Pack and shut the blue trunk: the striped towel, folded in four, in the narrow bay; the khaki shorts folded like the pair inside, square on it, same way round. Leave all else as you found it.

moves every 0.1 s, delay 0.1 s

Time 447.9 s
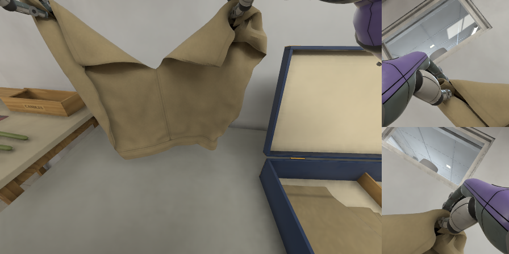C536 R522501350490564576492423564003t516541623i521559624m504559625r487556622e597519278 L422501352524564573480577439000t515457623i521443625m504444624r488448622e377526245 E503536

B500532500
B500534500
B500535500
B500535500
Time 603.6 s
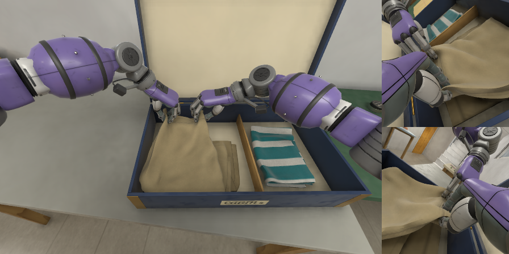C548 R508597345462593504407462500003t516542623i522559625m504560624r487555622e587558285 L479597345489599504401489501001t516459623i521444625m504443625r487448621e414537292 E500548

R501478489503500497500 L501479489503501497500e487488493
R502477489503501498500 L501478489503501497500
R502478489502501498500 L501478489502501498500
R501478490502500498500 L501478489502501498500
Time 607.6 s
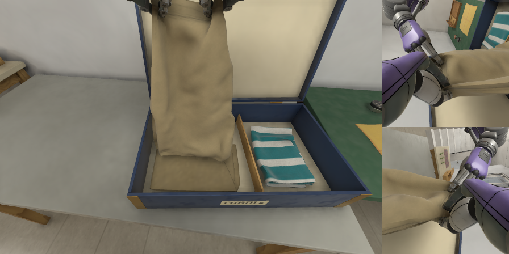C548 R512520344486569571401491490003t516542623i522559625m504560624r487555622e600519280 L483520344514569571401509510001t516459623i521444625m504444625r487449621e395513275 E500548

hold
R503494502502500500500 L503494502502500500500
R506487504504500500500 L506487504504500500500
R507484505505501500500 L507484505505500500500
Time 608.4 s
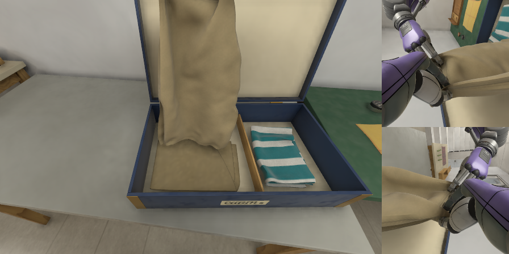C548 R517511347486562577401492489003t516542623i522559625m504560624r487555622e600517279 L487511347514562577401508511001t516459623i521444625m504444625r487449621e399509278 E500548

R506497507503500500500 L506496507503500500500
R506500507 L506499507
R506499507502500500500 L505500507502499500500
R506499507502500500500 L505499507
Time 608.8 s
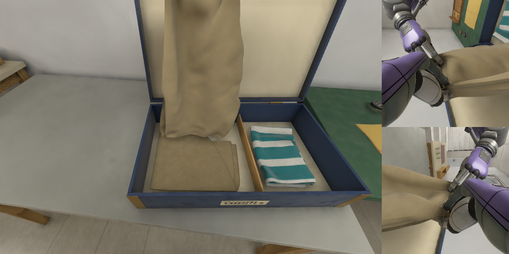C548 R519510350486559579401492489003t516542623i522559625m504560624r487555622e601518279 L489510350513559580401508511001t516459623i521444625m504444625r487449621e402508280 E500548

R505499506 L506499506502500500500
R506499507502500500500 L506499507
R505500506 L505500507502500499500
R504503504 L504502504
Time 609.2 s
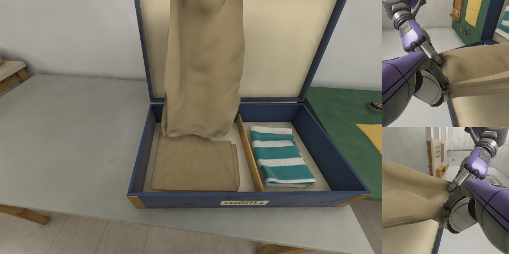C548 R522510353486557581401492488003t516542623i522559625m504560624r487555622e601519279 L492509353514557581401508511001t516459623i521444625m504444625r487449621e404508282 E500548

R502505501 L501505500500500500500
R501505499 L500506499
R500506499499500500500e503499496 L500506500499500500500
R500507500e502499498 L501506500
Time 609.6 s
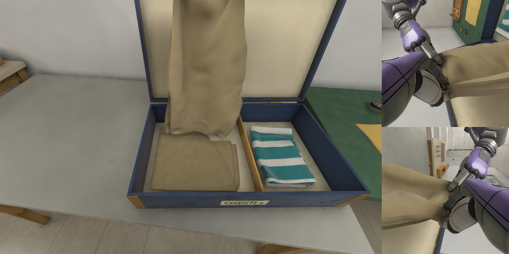C548 R522512354486557581401492488003t516542623i522559625m504560624r487555622e602520279 L492512354514557581401508511001t516459623i521444625m504444625r487449621e404509282 E500548

R501506499499500500500 L501507499499500500500
R500507495497500500500 L500507495497500500500
R499507491495500500500 L499507491496500500500
R499508489495500500500 L498507489495500500500
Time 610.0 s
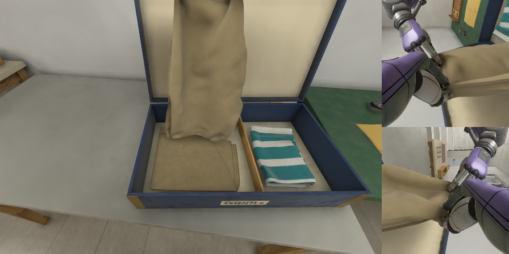C548 R522515352486560579401491489003t516542623i522559625m504560624r487555622e602520278 L493515352514560579401508511001t516459623i521444625m504444625r487449621e404510282 E500548

R499508489495500500500 L499508488495500500500
R499507489495500500500 L499507489495500500500
R499508489495500500500 L499508489494500500500
R499508489494500500500 L499507489494500500500e496498496
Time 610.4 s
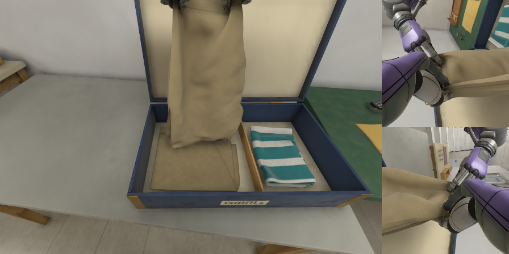C548 R522518347486566574401491489003t516542623i522559625m504560624r487555622e604520276 L492518347514566574401509510001t516459623i521444625m504444625r487449621e402511281 E500548

R499508489494500500500 L499508489495500500500e496498496
R498507489495500500500 L498507489495500500500
R497507490495500500500 L497507490495500500500
R498504493 L498504494497500500500
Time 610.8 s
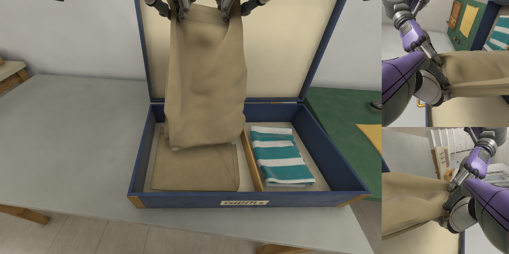C548 R521523342486572568401490490003t516542623i522559625m504560624r487555622e605521275 L491523342514572568401510509001t516459623i521444625m504444625r487449621e400511279 E500548

L499501498
hold
R500500500
hold
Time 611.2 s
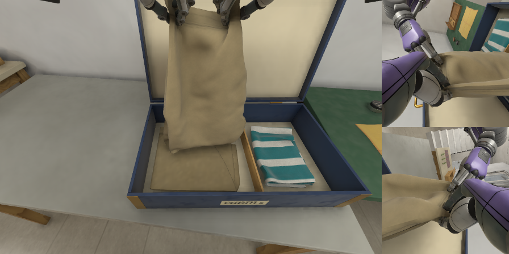C548 R521523341486572568401489491003t516542623i522559625m504560624r487555622e605521275 L491523341514572567401510509001t516459623i521444625m504444625r487449621e399511279 E500548

R499501498499500500500 L499501498499500500500
R498504494497500500500 L498503494497500500500
R497506490495500499500 L497506490495500500500
R497507489495500500500 L497507489495500500500
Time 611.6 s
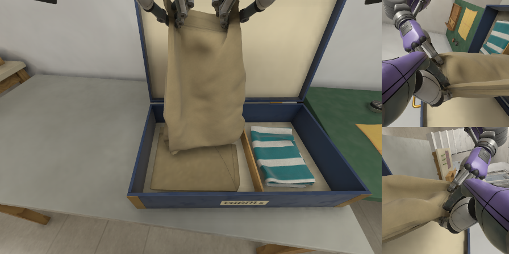C548 R520524339486574565401489491003t516542623i522559625m504560624r487555622e605521275 L490524339514574565401510509001t516459623i521444625m504444625r487449621e399512278 E500548

R496507489495500500500 L496507489495500500500
R497507489495500500500 L496507489495500500500
R497506489495500500500 L497506489495500500500
R497507489495500500500 L497506489495500500500
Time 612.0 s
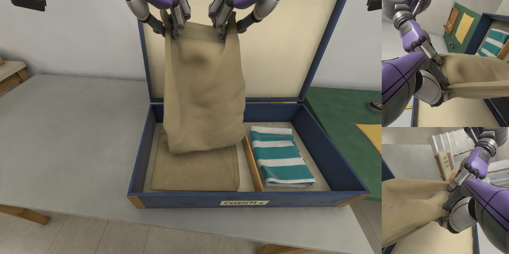C548 R518528334486580559401489492003t516542623i522559625m504560624r487555622e606522275 L489528334514580559401511508001t516459623i521444625m504444625r487449621e397513277 E500548

R497507489494500500500 L496507489495500500500
R496507488494500500500 L496507488494500500500
R496507487494500500500m500497499 L497507487493500500500
R497507486493500500500 L497507486493500500500e496499495
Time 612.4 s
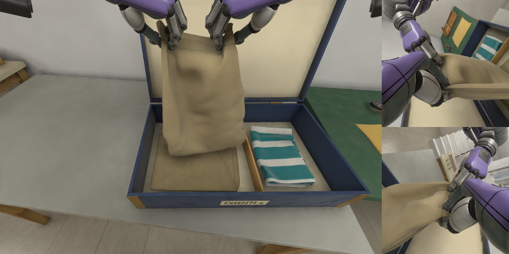C548 R517531329486584553401488493003t516542623i522559625m504560624r487555622e606522275 L487531329514584553401512507001t516459623i521444625m504444625r487449621e395514275 E500548

R497507486493500500500e501497498 L496507487493500500500e495499494
R497507486493500500500 L496507487493500500500
R497506487494500500500 L497507486493500500500
R497507487493500500500 L497507486493500500500
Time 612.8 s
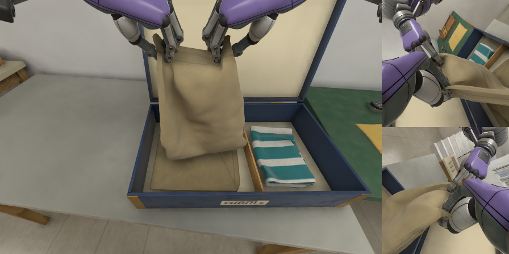C548 R516534323486589544401487494003t516542623i522559625m504559624r487555622e606521274 L486534323514589544401512506001t516459623i521444625m504444625r487449621e393514273 E500548

R496507487493499500500 L496507487493500500500
R496508486493499500500 L496507487494500500500
R496507486493500500500 L497507487494500500500
R497507487493500500500 L497507487493500500500
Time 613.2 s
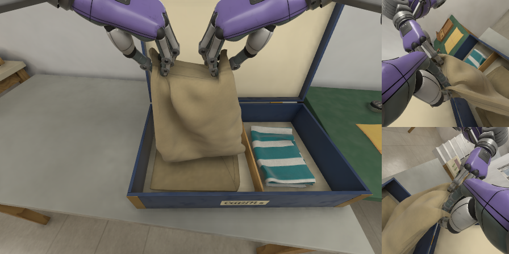C548 R514538317486593535401487495003t516542623i522559625m504559624r487555622e606522274 L484538317514592535401513505001t516459623i521444625m504444625r487449621e391515271 E500548

R497507487494500500500 L497507486493500500500
R498507486493500500500 L497506486493500500500
R498505487492500500500 L497505487492500500500
R498505487492500500500 L498506487492500500500
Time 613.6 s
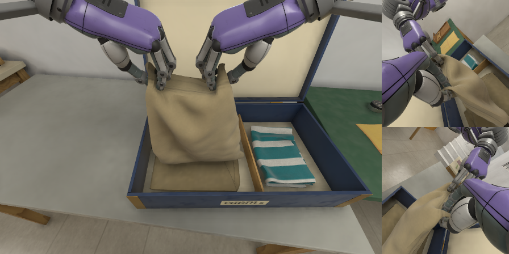C548 R513541310486596525401486497003t516542623i522559625m504559624r487555622e607523274 L483541310514596525401514504001t516459623i521444625m504444625r487449621e390517270 E500548

R497506487493500500500 L498506487493500500500
R498506487493500500500 L497506487492500500500e497498495
R498506487492500500500 L497505487492500500500e497500496
R498506487492500500500 L498505487493500500500e498501497
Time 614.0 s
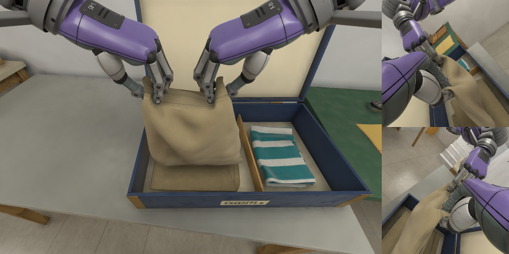C548 R512544304486598513401486499003t516542623i522559625m504559624r487555622e607524274 L482544303514598513401514502001t516459623i521444625m504444625r487449621e388518268 E500548

R498505489494500500500 L498505489494500500500e498501497
R499502494496500500500 L499503494496500500500e499502499
R500500498
hold
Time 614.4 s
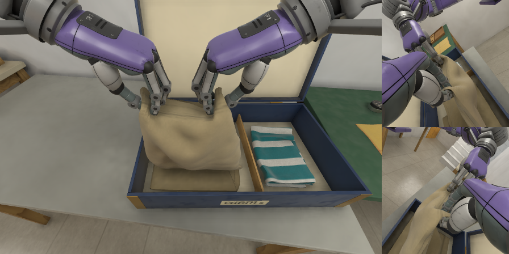C548 R511545300486599507401486499003t516542623i522559625m504559624r487555622e607524274 L481545300514599507401514501001t516459623i521444625m504444625r487449621e387518267 E500548

hold
hold
hold
hold
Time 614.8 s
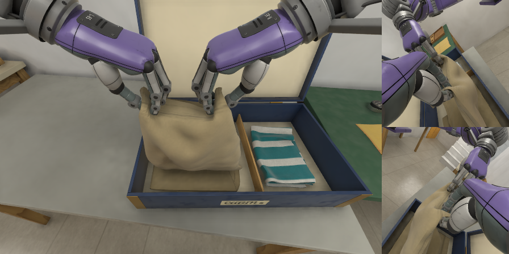C548 R511545300486599507401486499003t516542623i522559625m504559624r487555622e607524274 L482545300514599507401514501001t516459623i521444625m504444625r487449621e387518267 E500548

hold
R500498498 L500498499
R499497497 L500497497499500500500
R499497496499500500500 L499496496
R500497496 L499496496499500500500
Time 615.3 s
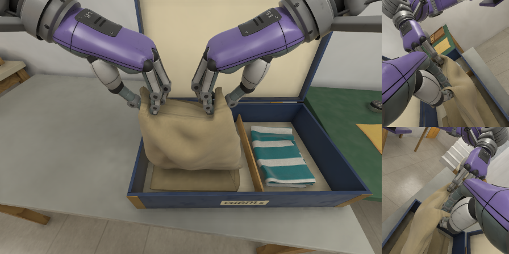C548 R511544300486599507401486499003t516542623i522559625m504559624r487555622e607524274 L482545299514599506401514501001t516459623i521444625m504444625r487449621e387518267 E500548

R500496496498500500500 L500496496499500500500
R500496496e500495499 L500497497499500500500
R500496497 L499497497499500500500
R500498497499499500500 L499498497498500500500
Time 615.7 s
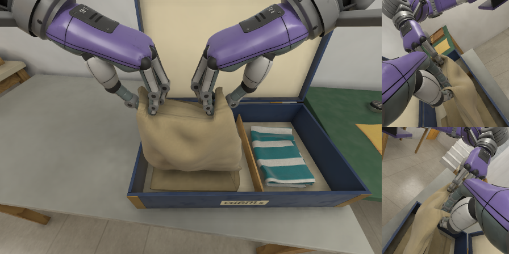C548 R511543298486599505401486500003t516542623i522559625m504559624r487555622e607523274 L481543298514599505401514501001t516459623i521444625m504444625r487449621e387518266 E500548

R500504497 L500504497
R500510499499500500500 L500509499
R500513500 L500513500499500500500
R500513500499500500500 L500513500
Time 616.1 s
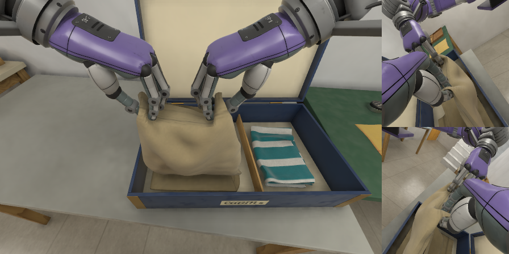C548 R511547297486599503401486499003t516542623i522559625m504559624r487555622e607525273 L481547297514599503401514501001t516459623i521444625m504444625r487449621e387519266 E500548

R500513499 L500512499
R500512499499500500500 L500512499499500500500
R500512500 L500513500
R500513500499500500500 L500513500
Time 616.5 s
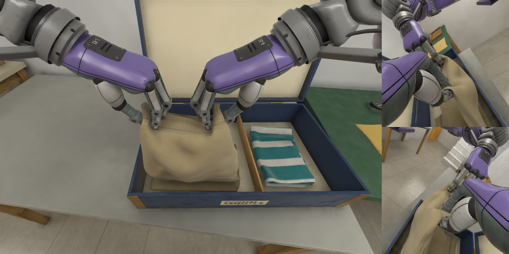C548 R511552297486599502401486500003t516542623i522559625m504559624r487555622e608527273 L481552297514599502401514501001t516459623i521444625m504444625r487449621e386521266 E500548

R500513500 L500513500499500500500
R500513499499500499500 L500513500
R500513499 L500513499499499500500
R500512500499500500500e502501498 L499512499
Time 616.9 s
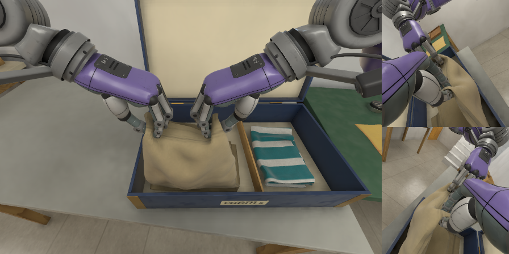C548 R511558297486599501401486500003t516542623i522559625m504559624r487555622e608530273 L481558297514599501401514500001t516459623i521444625m504444625r487449621e386524266 E500548

R501507500e502500498 L499507500
L500502500e499498499
hold
hold
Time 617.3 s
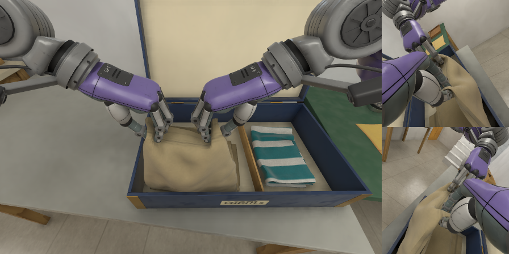C548 R511560297486599500401486500003t516542623i522559625m504559624r487555622e609530272 L481560297514599500401514500001t516459623i521444625m504444625r487449621e386524266 E500548

hold
hold
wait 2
R500504507500500501500 L500504507500500501500
R501508515500500502500 L501507515500500502500
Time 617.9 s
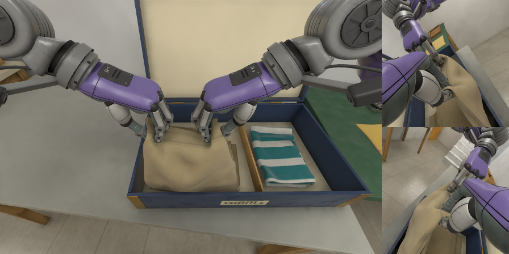C548 R511560298486599500401486500003t516542623i522559625m504559624r487555622e609531272 L481560298514599500401514500001t516459623i521444625m504444625r487449621e386524267 E500548

R501509518500500502500 L502509518499500503500
R501509517500500502500 L502509517
R501509516500500502500 L501509516501500502500
R502509517500500503500 L501509517501500503500
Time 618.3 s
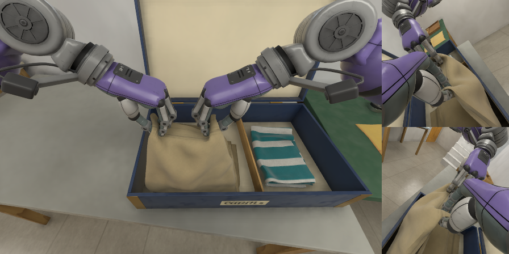C548 R511564304483598500402483500003t516542623i522559625m504559624r487555622e608533273 L482564304511599499401511500001t516459623i521444625m504444625r487449621e389525270 E500548

R502509517 L501509517500500503500
R502509517500500502500 L501509517500500502500
R501508517500500502500 L501508517500500502500
R501509517501500502500 L501508517500500502500e508499509
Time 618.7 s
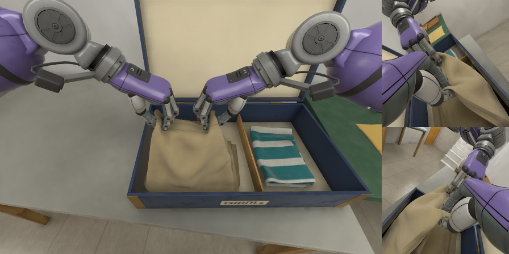C548 R512569313479598499402479500003t516542623i522559625m504559624r487555622e606538275 L482568313506600499400506500001t516459623i521444625m504444625r487449621e394527276 E500548

R501510516501500502500 L500510516501500502500
R500511515500500503500 L500511515501500503500
R499512515 L499513515
R500513515500500502500e495505504 L499513516500500502500
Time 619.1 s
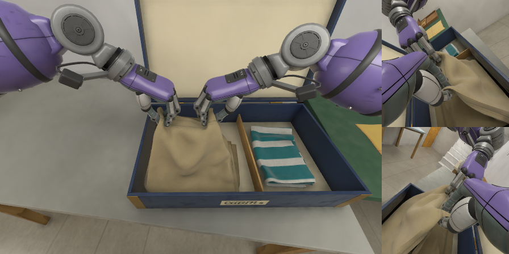C548 R512573320475597500403475500003t516542623i522559625m504559624r487555622e603541277 L482574320503600500400503500001t516459623i521444625m504444625r487449621e397528280 E500548

R500512515500500502500 L499512515500499503500
R499511515500500502500 L500511515
R500512515500500502500 L500512515501500502500
R500512515501500503500 L500512515501500503500
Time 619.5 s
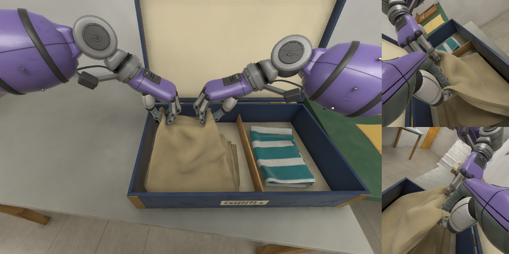C548 R511579327472596499404472500003t516542623i522559625m504559624r487555622e600545279 L482579327500600500400500500001t516459623i521444625m504444625r487449621e401530283 E500548

R500512515501501503500 L499512515500500503500
R499512515500501502500 L499512515500500502500
R499513515500500502500 L499512515500500502500
R500513515500500502500 L499512515500500502500e511501508
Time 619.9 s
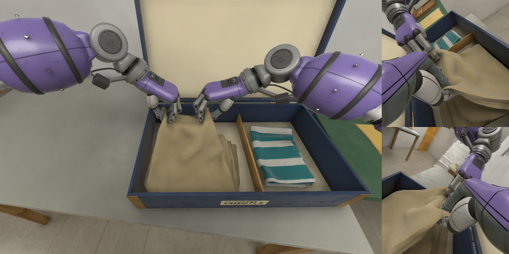C548 R511585333468595500405468500003t516542623i522559625m504559624r487555622e597549281 L481584333496600500400496500001t516459623i521444625m504444625r487449621e405532287 E500548

R500512513500500502500 L500512513500500502500
R499511511 L499511511501500502500
R499512510501500501500 L498513510501500502500
R498512510500500502500 L498512510
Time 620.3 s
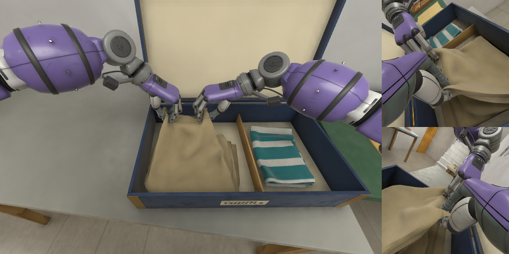C548 R511589338466594500406466500003t516542623i522559625m504559624r487555622e594552283 L481589338494600500400494500001t516459623i521444625m504444625r487449621e408533289 E500548

R499512510 L499512510500500502500
R499512510500500501500 L499512511
R499513511501500501500 L499513511500499502500
R499512511501500502500e491504505 L499512510
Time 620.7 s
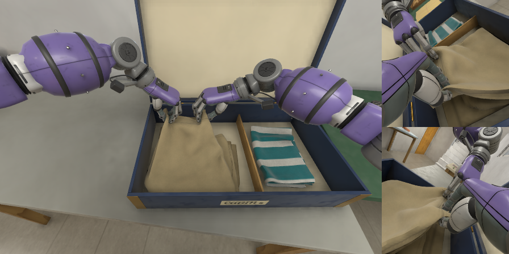C548 R510595343464593500407464500003t516542623i522559625m504559624r487555622e590555284 L480595343491600499400491500001t516459623i521444625m504444625r487449621e412536291 E500548

R499512510 L498512510501500502500
R499512510500500501500 L498512510
R499512510500500502500 L498512510500500502500
R498512510 L499512510500500502500
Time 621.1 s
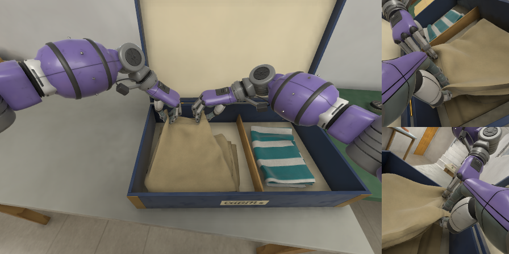C548 R509600347462592500408462500003t516542623i522559625m504559624r487555622e585557287 L480600347489599500401489500001t516459623i521444625m504444625r487449621e416538293 E500548

R499511508 L499511509
R499510506 L499510507
R499510505500500501500 L498510506
R499510506 L498509506501500501500
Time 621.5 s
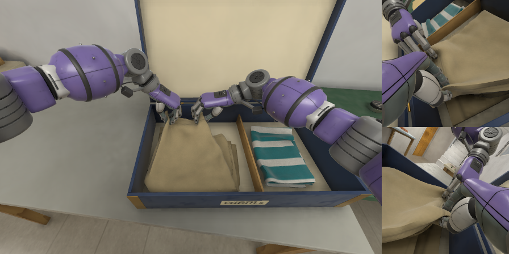C548 R509605350461592500408461500003t516542623i522559625m504559624r487555622e580560288 L479605351488599500401488500001t516459623i521444625m504444625r487449621e420541295 E500548

R499510506 L499510505e507501504
R499509506 L498510505500500501500
R499509505 L498509506
R499509505500500501500 L499509505
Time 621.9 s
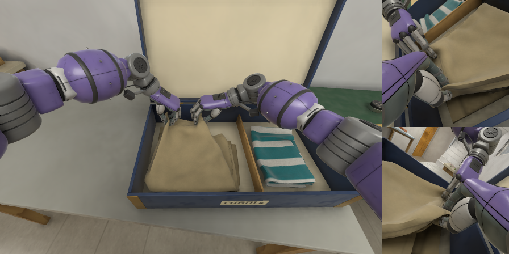C548 R508609353460592500408460500003t516542623i522559625m504559624r487555622e575562290 L478609353486599500401486500001t516460623i521444625m504444625r487449621e423542296 E500548

R499506503 L499506504
hold
hold
hold
R500503502 L500503501
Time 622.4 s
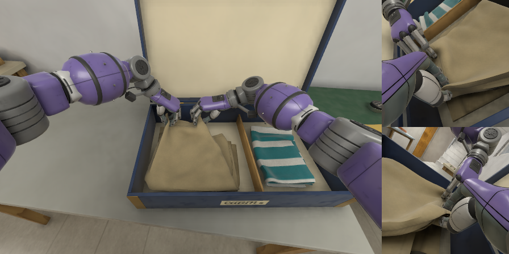C548 R508611354459591500409459500003t516542623i522559625m504559624r487555622e572563290 L478611354486599500401486500001t516460623i521444625m504444625r487449621e425544296 E500548

R500507503 L500507503
R499509503 L500509503
R500509502 L499509503
R500508502 L499508503
